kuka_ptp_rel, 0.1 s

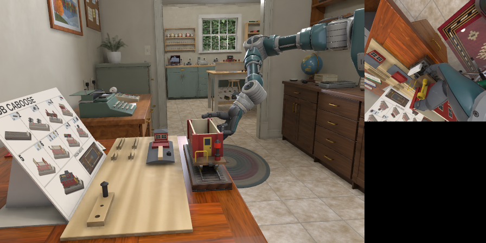R joints 82 62 -119 117 12 -52 -83, 564 -265 95, 99 -4 -10, -10 1 -99, 77, tips 15 1 125, 24 93 125, 6 94 126, -9 40 61, -21 39 55. Torso joints 674. Base. Camera 936 652 358, -28 -93 -23, -95 30 -3

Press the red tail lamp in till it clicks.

PTP_REL {A1 -0.18, A2 0.27, A3 -0.02, A4 0.61, A5 -0.38, A6 -0.39, A7 0.19}
GRIP(75.8)
SET_ring({ring_x 0.1, ring_y -0.7, ring_z 1.2})
